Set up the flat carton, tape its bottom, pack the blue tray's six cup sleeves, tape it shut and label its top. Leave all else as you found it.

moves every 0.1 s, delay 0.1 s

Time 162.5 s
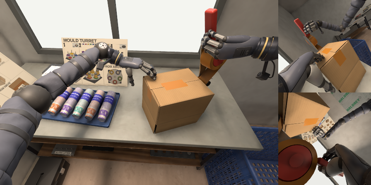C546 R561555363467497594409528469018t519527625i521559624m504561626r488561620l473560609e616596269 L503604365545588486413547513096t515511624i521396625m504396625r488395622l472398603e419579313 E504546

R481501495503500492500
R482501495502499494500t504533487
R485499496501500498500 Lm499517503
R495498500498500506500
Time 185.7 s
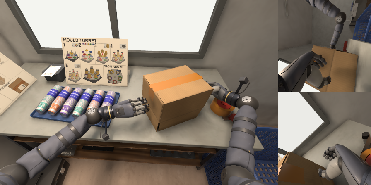C546 R580627378411527537543521588042t515518624i521576626m504575626r488576622l473578609e577626269 L503628343572539557434563541044t514483624i522424626m504425625r486425622l472418610e401621268 E504546

hold
Lt500499500i500501500
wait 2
Lt500495500i500505500m500504500r500505500l500506500
hold
Lt500495500i500505500m500504500r500505500l500506500
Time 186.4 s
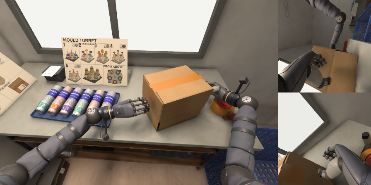C546 R580627378411527537543521588042t515518624i521576626m504575626r488576622l473578609e577626269 L503628343572539557434563541043t515483624i521425625m504424625r488424621l472422609e401621268 E504546

Lt500496500i500505500m500504500r500504500l500506500
Lt500497500i500505500m500504500r500504500l500506500
Lt500497500i500505500m500504500r500504500l501505500
Lt500496500i500505500m500504500r500504500l501505500
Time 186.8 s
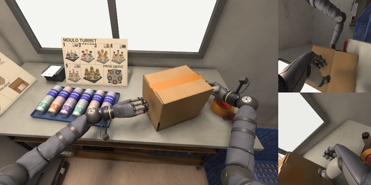C546 R580627378411527537543521588042t515518624i521576626m504575626r488576622l473578609e577626269 L503628343572539557434563541032t515477624i521432625m504430625r488430621l472431609e401621268 E504546

Lt500496500i500505500m500504500r500504500l500505500
Lt500496500i500506500m500504500r500504500l500505500
Lt500496500i500506500m500504500r500504500l500505500
Lt500496500i500506500m500504500r500504500l500505500
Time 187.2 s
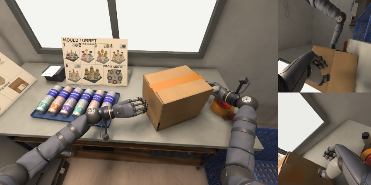C546 R580627378411527537543521588042t515518624i521576626m504575626r488576622l473578609e577626269 L503628343572539557434563541022t515473624i521438626m504435625r488435621l472437609e401621268 E504546

Lt500496500i500506500m500504500r500504500l500505500
Lt500496500i500506500m500504500r500504500l500505500
Lt500496500i500506499m500504500r500504500l500505500
Lt500495500m500505500r500504500
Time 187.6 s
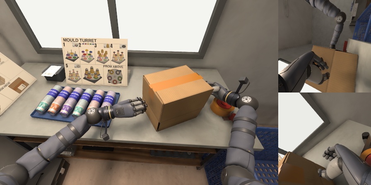C546 R580627378411527537543521588042t515518624i521576626m504575626r488576622l473578609e577626269 L503628343572539557434563541011t515468624i521445626m504440625r488440621l472443609e401621268 E504546

Lt500495500i500502500m500505500r500505500
Lt500495500m500505500r500505500
Lt500495500m500505500r500505500
Lt500495500m500504500
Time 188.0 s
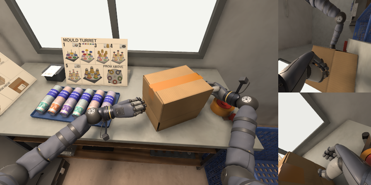C546 R580627378411527537543521588042t515518624i521576626m504575626r488576622l473578609e577626269 L503628343572539557434563541000t515462624i521449626m504446625r488446621l472447609e401621268 E504546

Lt500499500i500502500m500501500
Lt501491497i499506498m500502499
Lt502482493i499511496m500505498
Lt503478491i499511495m500506498
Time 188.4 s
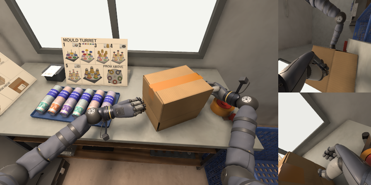C546 R580627378411527537543521588042t515518624i521576626m504575626r488576622l473578609e577626269 L503628343572539557434563541000t515460624i521450626m504449625r488449621l472447609e401621268 E504546

R497500498e502502496 L503500501t502489496i499506497m500502499
R492500496e504504490 L508500504t501499500i499501499m500499500
R489500494e503505488 L512500505500501500500t500499499m501500500
R488499494500501500500 L512500505
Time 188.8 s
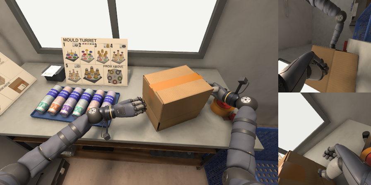C546 R579627377411527537543522588042t515518624i521576626m504575626r488576622l473578609e578627267 L504628343572539557434563541000t515456624i522449626m503451625r488449621l472447609e402621269 E504546

R491499495 L509499504
hold
L501500500
hold
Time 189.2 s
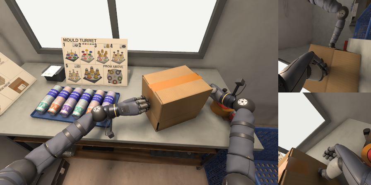C546 R575627375411527538544522587040t515520624i521576626m504575626r488576622l473578609e577629264 L508628345573539556434563542000t514459624i521449625m504450625r488449621l472447609e405621272 E504546

Rt499497500
R498500500
R497500499t499496501 L503500501
R496501499 L504500501
Rt499493501
R496501499t499491501 L503501501
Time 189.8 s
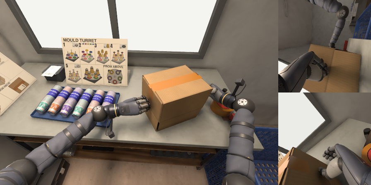C546 R575626375411527538544521587037t516523624i521576626m504575626r488576622l473578609e576629264 L509628345573539556434563542000t514459624i521450625m504451625r488449621l472447609e406622272 E504546

Rt499490501 L504501502
R495497499t499488501 L504496502497500499500i500499500
R495490499498499499500t499486501 L504488501491500497500t500496499
R495484499496499499500t499484501 L503481500486500495500t500496499
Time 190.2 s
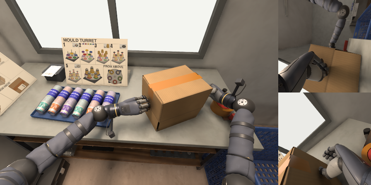C546 R575626375411527538544521587035t515525624i521576626m504575626r488576622l473578609e576629263 L509628346573540556434564541000t514460624i521451624m504452624r488450621l472447609e406621273 E504546

R494481499496500499500t499483501 L503479500484500494500
R494484499496500498500t499481501 L503480500483500493500
R494487499495499498500t500480501 L503483500483500493500t500496498i501498501
R494490499495499499500t500479501 L503487500483500493500
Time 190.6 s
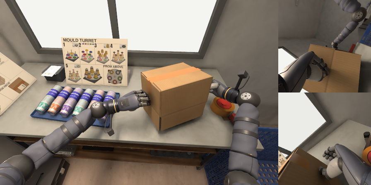C546 R575619374412531537545525586036t515525623i521576626m504575626r488576622l473578609e579627265 L509620345576546546440576524000t514460624i521452624m505453624r488450621l472447609e403618275 E504546

R493493498496499499500t500478501 L504490500483500493500
R493495498496499498500t500478501 L503492500482500492500
R493497498495500498500t500477501 L503494500482500492500t500496499
R493500499495500498500t500476501 L503497501483500493500m499497502
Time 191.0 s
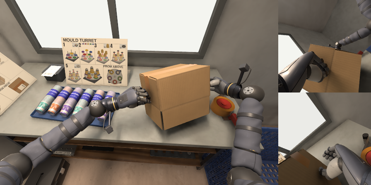C546 R574615374413535534545530584037t515523623i521576626m504575626r488576622l473578609e581625267 L509616344581548534448586502000t514461624i522453624m505454623r488451621l472447609e402617275 E504546

R493503499495499498500t500475501 L503499500483500493500i501496502
R493503499496499499500 L504501500482500493500
R493503498496499499500t499475500 L504501501482500493500
R493503498495499498500t499475500 L503500501483499493500m500496501
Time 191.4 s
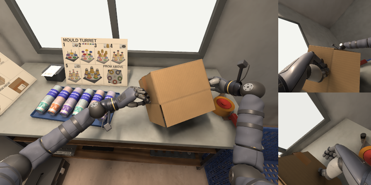C546 R574616374414540532546535582039t516521624i521576626m504575626r488576622l473578609e582624269 L509615343586547521457588479000t514462624i522454624m504454623r488451621l472447609e402618274 E504546

R493502499495499498500t499474499 L503499500483499493500t500496498
R492501498496499498500 L504499500483500492500
R492501498496500498500 L504498501483500492500i501494502
R493501499495500499500 L503497501483500493500
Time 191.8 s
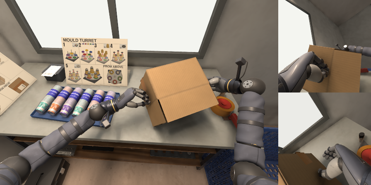C546 R574616374415544529547539580041t515519624i521576626m504575626r488576622l473578609e584623270 L508615343590542510467583456000t513462623i522454624m504454623r488451621l472447609e401618273 E504546

R493500499495499499500 L503498500482500493500
R492501498496499498500t499478499 L504499500482500493500t500496499
R492502498496499498500t499479499 L504500500483500493500i501494502
R493502498495499498500t500480499 L503499500483500492500
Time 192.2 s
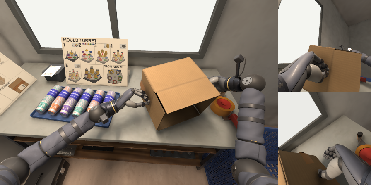C546 R574617373416548526548543577043t515518624i521576626m504575626r488576622l473578609e585621272 L508615343594534501475572435000t513462623i521454623m504454623r488451621l472447609e400618273 E504546

R493502499495500498500t500481499 L503500501483500492500
R493502499496500498500 L503501501483500493500t500497499i501494502
R494502498496499498500t500483500 L503501501482500493500
R494503498495499498500t500484500 L503501500483500493500
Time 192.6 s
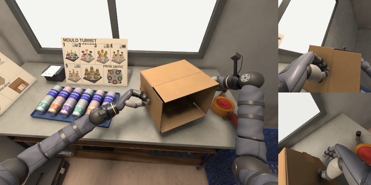C546 R574617373417551522549547574043t516518623i521576626m504575626r488576622l473578609e585619274 L508614343597522494482555418000t514462623i522453623m504454623r488450621l472447609e400618272 E504546

R493503498495500499500t500485500 L504502500483500492500
R493504499496500499500t500486500 L503502500483500492500
R494504499496499498500t500486500 L503502500483500493500
R494504498496499498500t500487500 L503503501483500493500
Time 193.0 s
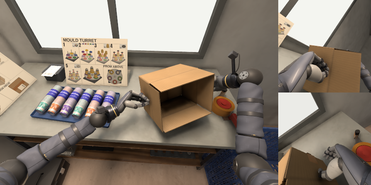C546 R573619373418554519550551570041t516519623i521576626m504575626r488576622l473578609e586618276 L507615343599509490488534407000t514462623i522453623m504453623r488450621l472447609e399618271 E504546

R494505498496500498500t500488500 L504504501482500492500
R494505498495500498500t500489501 L504503500482500492500
R494503498495500498500t500489501 L503502500483500493500
R494502498496500498500 L503502500483500493500
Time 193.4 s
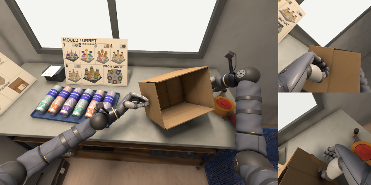C546 R573620372420557515551553568040t516521622i521576626m504575626r488576622l473578609e586617277 L507616343599498490490512401000t514462623i522453623m504453623r488450621l472447609e399619270 E504546

R494502499496500498500t499488501 L503501500483500492500
R494503499496499498500 L503502500483500492500
R494505498496499498500 L503504500483500492500
R494508498495500498500 L503507500483500493500
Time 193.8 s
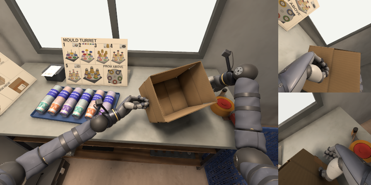C546 R573621372421560512552556564038t516523621i521576626m504575626r488576622l473578609e587615279 L507617343598484492490487401000t514461623i522452623m504453623r488450621l472447609e399619269 E504546

R494511498495500498500t499486502 L504510500483500493500
R494513498496500498500 L503512500483499492500
R493515498496499498500 L503514500483499492500
R493517498496499499500t499484502 L504515500483500492500
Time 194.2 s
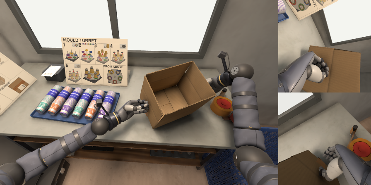C546 R572626371423563507554559559037t516524622i521576626m504575626r488576622l473578609e586614280 L507622343596471500488461409000t514461623i522453623m504453623r488450621l472447609e399619268 E504546

R494518499496500499500 L504517500483500492500
R494516499496500498500t499482503 L504515499486500493500
R493512498t499481503 L504510499490500495500
R493507498498499499500 L504505500494500497500
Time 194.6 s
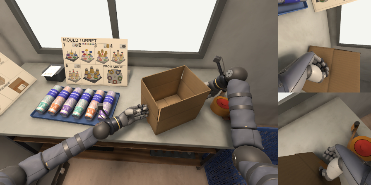C546 R572633371424565503556562555036t515524622i521576626m504575626r488576622l473578609e586614280 L506629344592462508483442421000t514461623i522453623m504453623r488451621l472447609e400621267 E504546

R493504498499499500500t499479502 L504504500497500499500
R493503499t498477502
hold
Rt498476501
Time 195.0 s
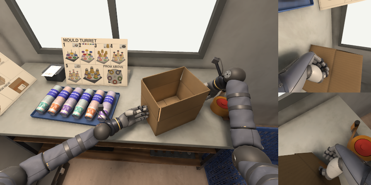C546 R572634371425566503556562555035t516525623i521576626m504575626r488576622l473578609e586615280 L506630344591460510481438424000t514462623i522453623m504454623r488452620l472447609e400621267 E504546

R498501501t498495502i500494500m500494500r500495500l500495500 L499499498t499501500i502491503m499493503r499494502l500498501
R508498505t498498501 L489497494t499514501i503479505m499485503r498482503l499488502
R515488508502496498500i500494500m500494500r500495500l500495500 L483491493503502502500t499529501i502464504m499468504r498469502l499474502
R519474509507491496500t500505500i500494500m500494500r500495500l500495500 L482483494508506505500t500531500i501468500m500469501r500471499l500476500e479483501
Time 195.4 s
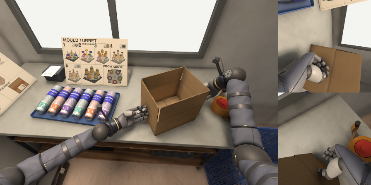C546 R573634372424565502555563555036t515520625i521571626m504570626r488572622l473574609e586613281 L504629342591460510481438424005t513465623i523444626m504447625r487444622l472443610e398620265 E504546

R518464508511485495500t500505500i500494500m500494500r500495500l500495500 L485476496513510508500t501520499i499481498m501480499l501484499e480478509
R516457507514480493500t500505500i500494500m500494500r500495500l500495500 L489471498517512510500t501508499i498493498m501490498r501491499l502489498e481474515
R514454506516479492500t500505500i500494500m500494500r500495500l500495500 L490469499519514511500t501501500e483473518
R513454504516478493500t500505500i500494500m500494500r500495500l500495500 L490469499519514512500i498500500e485472518
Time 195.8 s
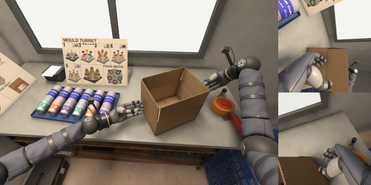C546 R581620375430571496545549575023t515526625i521564626m504563626r488566622l472568609e592605285 L498620340595471492477450416064t514494624i523413626m504417625r487416622l472417610e389611269 E504546

R511457495516478493500t500505500i500493500m500493500r500495500l500495500 L491469499519514513500i499501500
R508463481516478493500t500505500i500493500m500493500r500495500l500495500 L492468499520514512500t500499500
R505470468516478493500t500505500i500493499m500493499r500494500l500495500 L490469498520514512500
R504474460515478493500t500505500i500494499r500494500l500495500 L488471497519515512500t501499500
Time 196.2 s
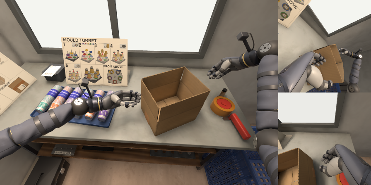C546 R586603374439579493524527593011t515531625i521557626m504556626r488561622l472562609e599599285 L494608339595492469468468411065t514494624i522413626m504415625r487414622l473413610e384598277 E504546

R504474456515478493500t500505500r500494500l500495500 L481475497519515512500
R503475456515478493500t500506500r500495500l500495500 L471482497519514511500t501499500i499501499
R503475456515478493500t500506500e524500472 L465487496519514511500
R503475455515478493500t500502499e531493467 L462489495520514512500t500499501
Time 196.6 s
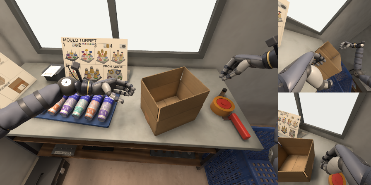C546 R589590354453588496489499599000t515538625i521551625m504551625r488552622l472555609e606602276 L484598336582525449450489414063t515493624i521414626m504415625r487414622l473413610e380588280 E504546

R503475455515478493500t501510496i500495498m500498499e530490467 L461490494520514512500
R503476455515478493500t502519492i499489496m501495498e527488467 L461491494519514512500
R503479461513481494500t503521491i499488495m501494497e519491475 L461491495519514512500
R502484471509485496500t502511496i499492497m500498499e512493483 L461491495519515512500
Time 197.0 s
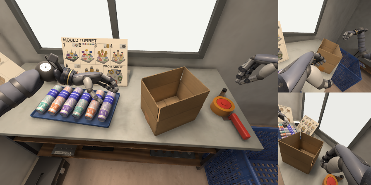C546 R590579335464593504456480587000t515542623i521551625m504549625r488551622l472553609e619599261 L467594334564554446434503425062t515492625i521415625m504415625r487414622l473413610e375581278 E504546

R501491483505490498500t501501500i500497499m500501500e508494490 L461491494519515512500
R501496493i500498499e504497495 L462491494519514512500
Rt501501499e502499498 L462492493519514512500
Rm500499500 L462492492519514512500
